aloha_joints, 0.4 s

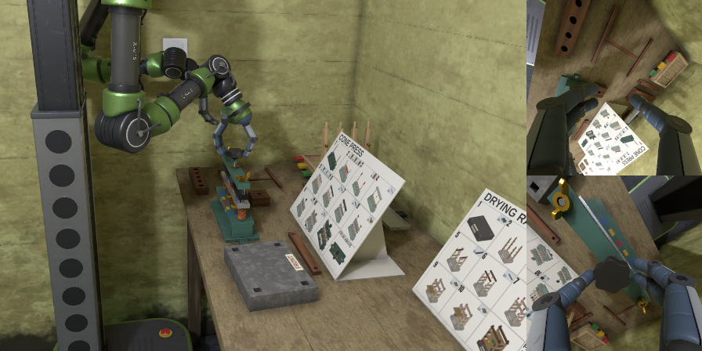R joints -41 -13 126 -37 -97 -118, 348 -69 225, -2 1 -100, -86 50 2, 53, tips 0 -35 145, 12 34 147, -12 34 147. L joints -21 -40 140 -43 -52 -117, 354 195 262, 42 -4 -91, 83 43 36, 44, tips 0 31 145, 12 -30 147, -12 -30 146. Torso joints 785. Base. Camera 55 -1466 700, 25 90 -36, 97 -25 5
[-0.371, -0.704, 2.449, -0.750, -0.906, -2.041, 0.35, 0.000, 0.031, 0.145, 0.012, -0.030, 0.147, -0.012, -0.030, 0.146, -0.720, -0.235, 2.200, -0.639, -1.685, -2.063, 0.42, 0.000, -0.035, 0.145, 0.012, 0.034, 0.147, -0.012, 0.034, 0.147, 0.785, 0.000, 0.000, 0.000]

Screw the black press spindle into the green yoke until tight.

[-0.373, -0.704, 2.450, -0.752, -0.908, -2.041, 0.35, 0.000, 0.031, 0.145, 0.012, -0.029, 0.147, -0.012, -0.030, 0.146, -0.750, -0.237, 2.202, -0.656, -1.702, -2.047, 0.80, 0.000, -0.059, 0.145, 0.012, 0.058, 0.147, -0.012, 0.058, 0.146, 0.785, 0.000, 0.000, 0.000]
